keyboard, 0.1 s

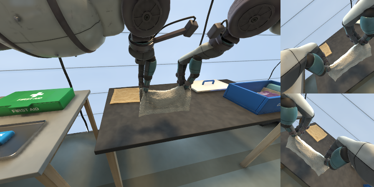R 195 162 377, 1 100 0, -35 1 94, 0, tips 22 51 152, 29 71 155, 6 69 153. L 22 159 344, 0 100 0, 5 0 -100, 0, tips 21 -51 152, 27 -69 154, 5 -67 153. Base. Head -11 29. Camera 407, 0 48 88, 100 0 0

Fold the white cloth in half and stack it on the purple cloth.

B 0 -6 0.0
